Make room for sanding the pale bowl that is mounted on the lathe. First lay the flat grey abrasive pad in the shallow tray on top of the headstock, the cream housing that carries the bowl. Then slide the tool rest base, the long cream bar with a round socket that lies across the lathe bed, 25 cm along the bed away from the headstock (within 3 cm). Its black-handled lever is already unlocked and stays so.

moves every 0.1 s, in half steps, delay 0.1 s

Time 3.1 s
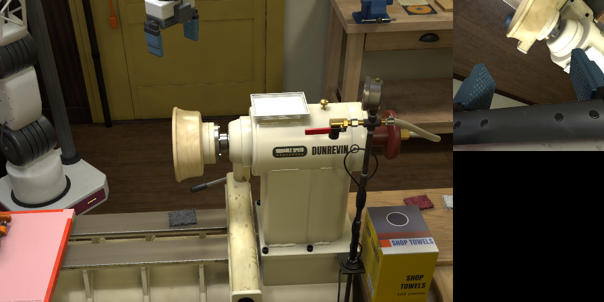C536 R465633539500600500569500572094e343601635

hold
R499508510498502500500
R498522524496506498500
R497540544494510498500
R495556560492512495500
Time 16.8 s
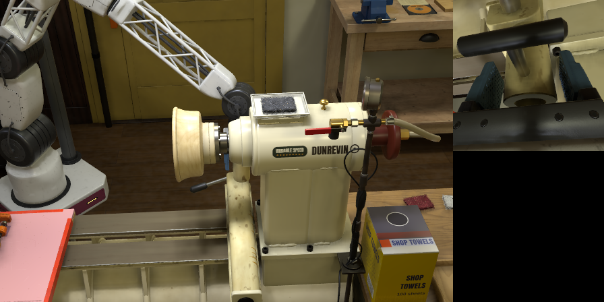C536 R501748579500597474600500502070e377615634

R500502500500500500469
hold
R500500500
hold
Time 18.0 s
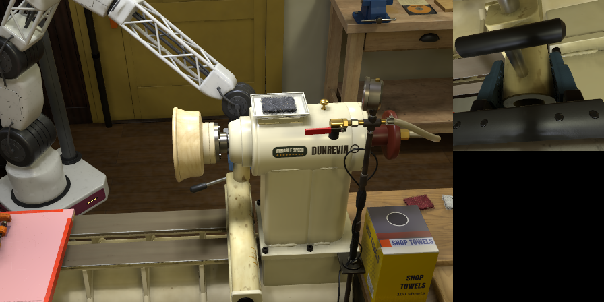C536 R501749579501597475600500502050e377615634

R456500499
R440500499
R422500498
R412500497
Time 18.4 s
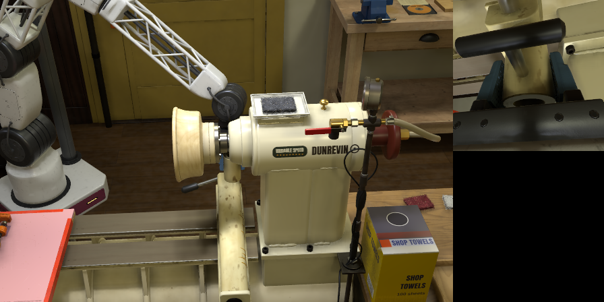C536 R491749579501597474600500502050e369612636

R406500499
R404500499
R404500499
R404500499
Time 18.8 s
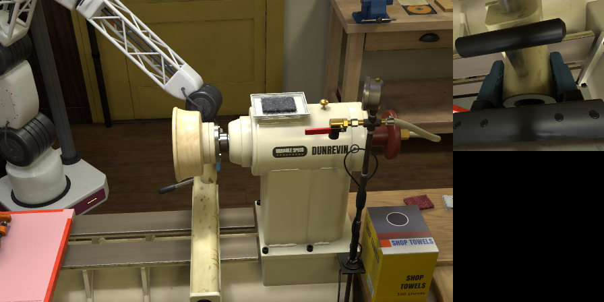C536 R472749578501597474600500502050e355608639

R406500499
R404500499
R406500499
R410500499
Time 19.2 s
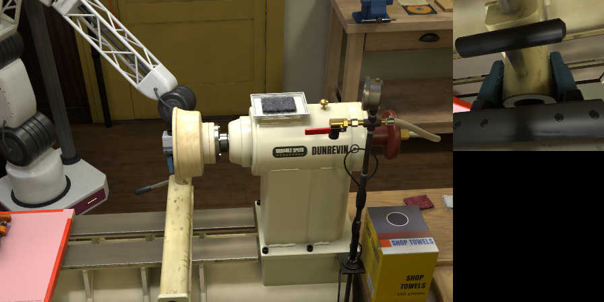C536 R453749578501597474600500503050e340606644

R422500500
R436500501
R454500500
R468500502
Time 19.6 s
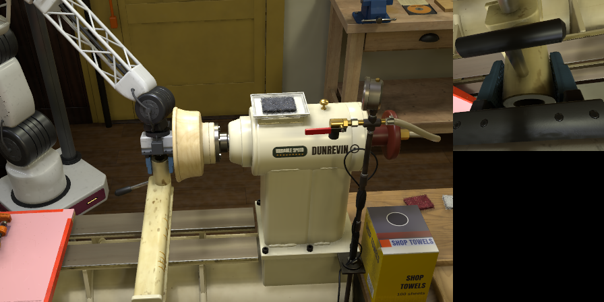C536 R441749577501597475600500502050e331605648

R482500501
hold
hold
hold
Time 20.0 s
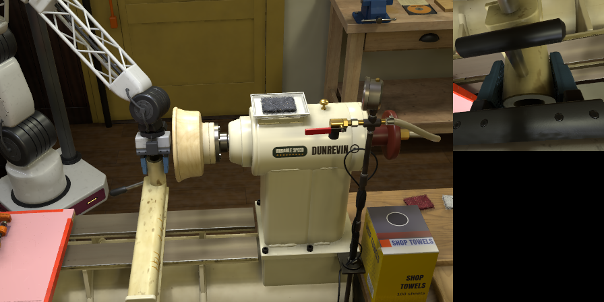C536 R439749577501597475600500502050e330604648

R500500500500500500500
hold
hold
hold
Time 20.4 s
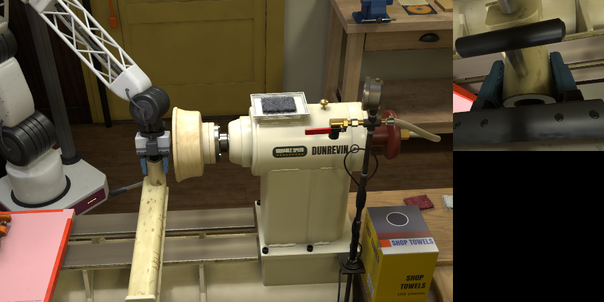C536 R439749577501597475600500502050e330604648

R500500500500500500520
hold
hold
hold
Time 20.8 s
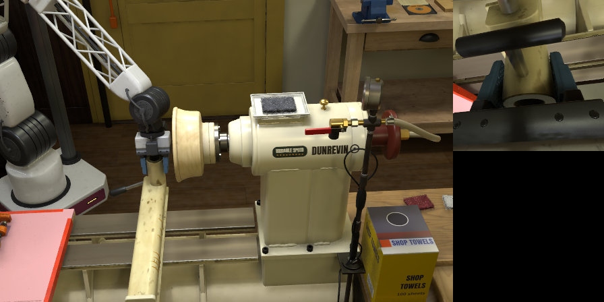C536 R439749577500597475600500502064e330604648

hold
hold
R500492502498500500505
R497474508
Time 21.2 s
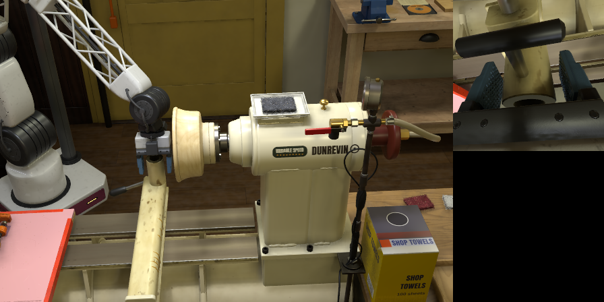C536 R439748578501597474600500502075e329604649

R495452514500500500509
R496430520
R500418528500500500505
R499412540
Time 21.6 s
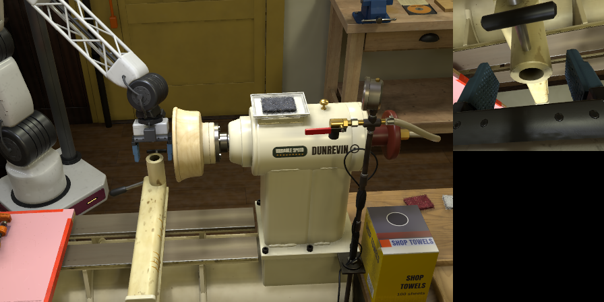C536 R438735582501597474600500502089e319603654

R498416546500500500504
R498420548
R499432544
R499448534
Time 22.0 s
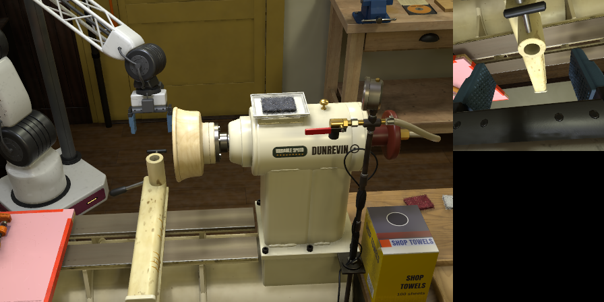C536 R438718592501597474600500502093e307602659

R500468522
R501486510
hold
hold
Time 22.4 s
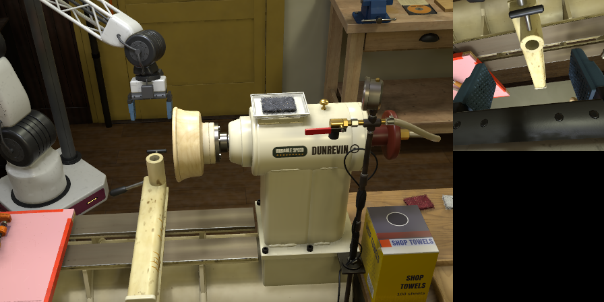C536 R438713594501597474600500502093e304602660

hold
hold
hold
hold
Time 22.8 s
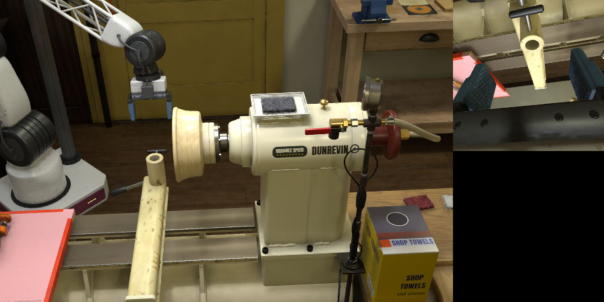C536 R438714594501597474600500502093e304602660

hold
hold
hold
hold
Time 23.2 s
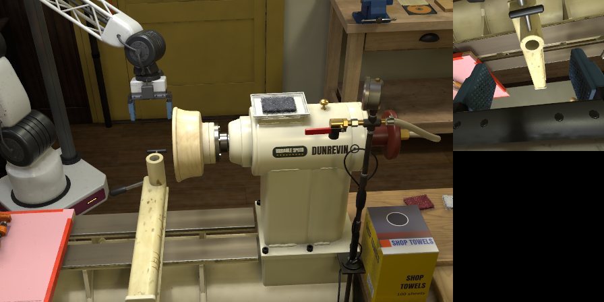C536 R438714594501597474600500502093e305602660

hold
hold
hold
hold
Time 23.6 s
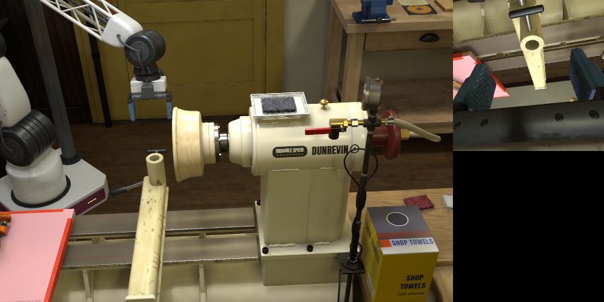C536 R438714594501597474600500502093e305602660

hold
hold
hold
hold
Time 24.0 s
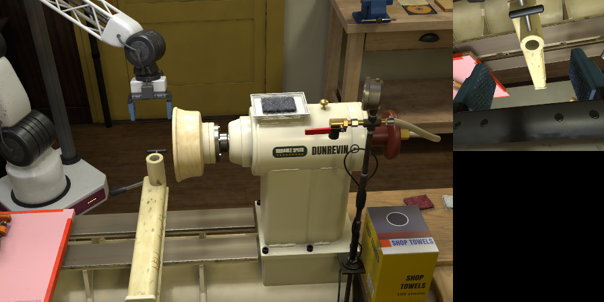C536 R438714594501597474600500502093e305602660

done
